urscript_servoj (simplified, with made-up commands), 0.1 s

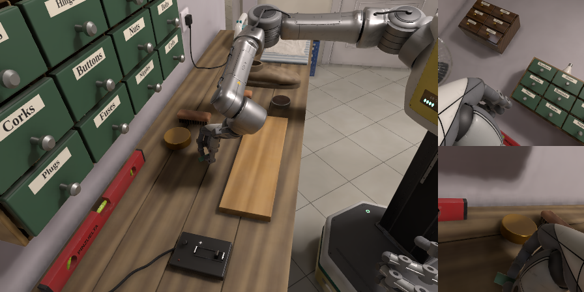R joints 79 56 -83 90 -128 91 -37, 697 -305 31, 35 4 -94, 13 -99 1, 0, tips 18 39 122, 19 62 123, 7 48 71, -11 45 63. L joints 36 91 -44 113 -126 -19 -79, 575 239 249, 22 -96 -18, -92 -14 -37, 104, tips 9 10 133, 25 -112 135, 7 -113 135, -11 -113 131. Torso joints 672. Camera 898 333 661, -28 -70 -66, -91 41 -6
right: servoj([1.3717, 0.9782, -1.4484, 1.5738, -2.2294, 1.5889, -0.6437])
right: rq_move(255)
right: set_thumb([0.018, 0.039, 0.122])
right: set_index([0.019, 0.062, 0.123])
right: set_middle([0.007, 0.048, 0.071])
right: set_ring([-0.011, 0.045, 0.063])
left: servoj([0.6204, 1.5843, -0.7708, 1.9740, -2.1945, -0.3324, -1.3853])
left: rq_move(0)
left: set_thumb([0.009, 0.010, 0.133])
left: set_index([0.025, -0.112, 0.135])
left: set_middle([0.007, -0.113, 0.135])
left: set_ring([-0.011, -0.113, 0.131])
set_torso([0.672])

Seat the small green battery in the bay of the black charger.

right: servoj([1.3771, 1.0231, -1.4634, 1.6747, -2.3121, 1.5053, -0.6750])
right: set_thumb([0.018, 0.043, 0.121])
right: set_index([0.019, 0.060, 0.122])
right: set_middle([0.007, 0.047, 0.071])
